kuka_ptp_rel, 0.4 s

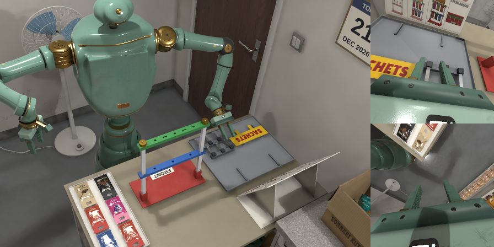R joints 93 76 -82 108 -128 120 -69, 398 -410 352, 1 0 -100, 87 -49 0, 55. L joints 56 80 -123 102 -37 -57 -15, 361 504 84, 85 15 -51, 18 -98 2, 36. Torso joints 454. Base. Camera 1556 -291 1543, -65 29 -70, 35 94 7

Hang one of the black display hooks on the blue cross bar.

R: PTP_REL {A1 0.01, A2 -0.05, A3 -0.01, A4 0.00, A5 -0.02, A6 0.03, A7 0.04}
L: PTP_REL {A1 -1.24, A2 -2.64, A3 0.28, A4 -3.60, A5 -0.38, A6 -0.28, A7 2.06}
